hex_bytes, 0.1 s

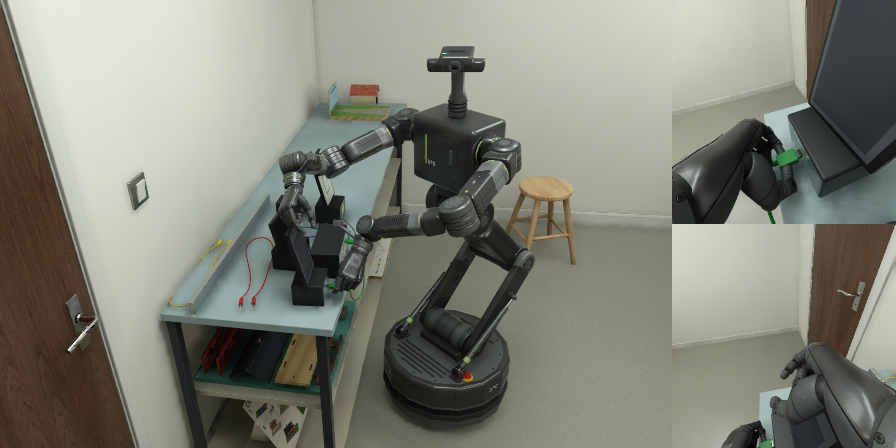R -122 818 1502, 50 76 -43, -61 -4 -79, 17, tips 15 24 124, 15 69 125, 7 44 74, -10 40 66, -21 39 60. L -52 1049 1511, -46 89 6, 16 2 99, 6, tips 19 -32 107, 18 -60 109, 6 -45 62, -10 -43 55, -22 -42 51. Base. Camera 1078, -2 47 88, 100 5 0

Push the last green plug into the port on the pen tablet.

7FC7F980A800800800D378008008008008008008008008008008008007FE7F17FD80A81080A80A8047F3FFF800800800800800800800800800800800800800800800800800800
